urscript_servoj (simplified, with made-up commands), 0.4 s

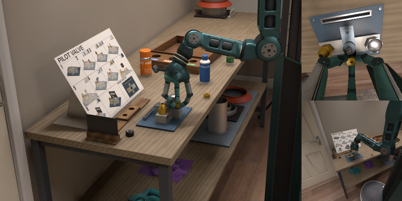R joints 27 -10 113 22 -71 145, 363 -97 918, -1 0 -100, -99 -13 1, 20, tips 0 -19 151, 15 9 151, -16 9 151. Torso joints 829. Base. Camera 1010 1365 1636, -32 -86 -40, -93 36 -3
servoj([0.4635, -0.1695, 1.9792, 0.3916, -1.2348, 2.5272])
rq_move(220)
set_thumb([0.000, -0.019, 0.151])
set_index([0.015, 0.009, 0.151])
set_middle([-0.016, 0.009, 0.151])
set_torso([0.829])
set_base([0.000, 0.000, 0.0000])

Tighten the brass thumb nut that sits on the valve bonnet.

servoj([0.4453, -0.1799, 1.9892, 0.3568, -1.2093, 2.5784])
rq_move(216)
set_index([0.016, 0.009, 0.151])
set_middle([-0.017, 0.010, 0.151])
set_base([0.000, 0.000, -0.0002])
